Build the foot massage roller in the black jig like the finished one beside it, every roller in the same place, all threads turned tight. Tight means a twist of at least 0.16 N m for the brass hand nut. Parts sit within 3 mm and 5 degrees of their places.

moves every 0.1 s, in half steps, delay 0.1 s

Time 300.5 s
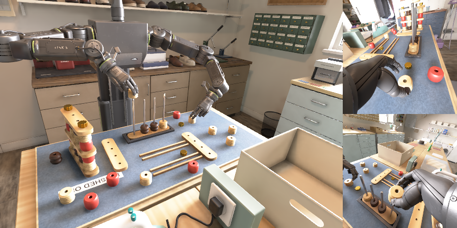C527 R465571439537587532566499425030t513516604i519560606m504559605r491536547l482535543e358532430 L536617481454587519539500592045t513489604i520430605m505432605r492466555l482467550e553553561

R497518501 L492524502t499496500i500505500m500505500
Lt499497500i500505500m500505500
R498506503 Lt500496500i500505500m500505500
L499500502i500505500m500505500
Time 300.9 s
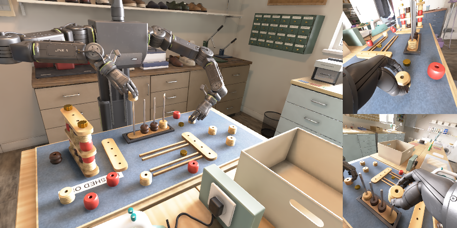C527 R465574439537587532566499425030t513516604i519560606m504559605r491536547l482535543e358533430 L535620481454587519539500592036t513485604i520437605m505438605r492466555l482467550e553554560

Rt502531489m500484493 Lt500502500i500506500m500499500
Lt500494499i499503499m500503499l501500499
Lt501480496i499507498m500508497r500500498l501500498
R497512501 L499492502t502475494i499509498m500510497
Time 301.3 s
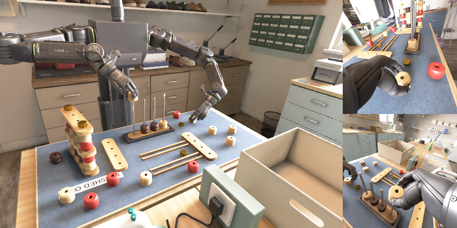C527 R465574439537587532566499425030t512516604i519560606m504559605r491536547l482535543e358533430 L536621482454587519539500592033t513484604i520439605m505439605r492466555l482467549e553554560

R497534501 L497478501t502478495r500500498l500500498
R497566501 L497456501t502478494i499511497m499512496r500500498l500500498
R497594501 L499434502i498512497r500500498
R497616501 L497420501t502477493r500500498l501500498
